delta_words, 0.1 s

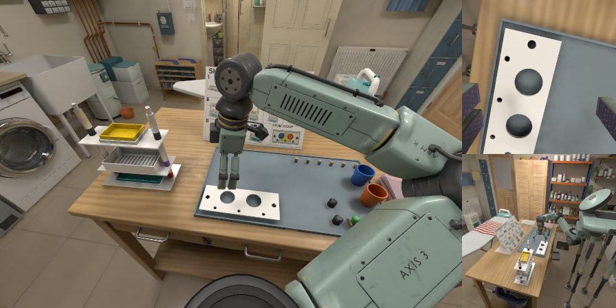R -15 358 331, -12 99 0, -7 -1 100, 106. Base. Head 8 42. Camera 493, 0 68 74, 100 0 0

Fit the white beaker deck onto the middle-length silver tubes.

R right 26 down 29 near 17 tipnear 1 cw 8 tipleft 1 open 1 B500500500 E500500
